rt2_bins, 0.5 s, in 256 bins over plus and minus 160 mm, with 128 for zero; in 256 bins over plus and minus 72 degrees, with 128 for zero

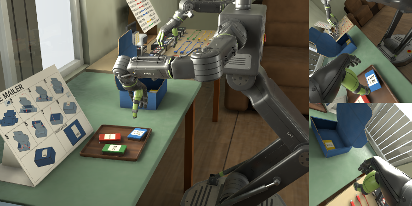R 413 -309 186, -1 -1 -100, 82 57 -1, 40, tips 15 19 124, 21 74 125, 4 74 125, -12 75 122, -28 77 109. L 341 384 114, 0 0 -100, 1 100 0, 85, tips 15 3 124, 21 -97 126, 4 -97 125, -12 -98 121, -28 -98 106. Base. Camera -142 1770 727, 27 -89 -37, -96 -29 -1

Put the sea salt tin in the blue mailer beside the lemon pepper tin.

0 128 128 128 128 128 128 148 128 128 128 128 128 128 128 128 128 128 128 128 128 128 128 128 132 107 128 128 127 30 128 128 128 128 128 128 128 128 128 128 128 128 128 128 128 128 128 128
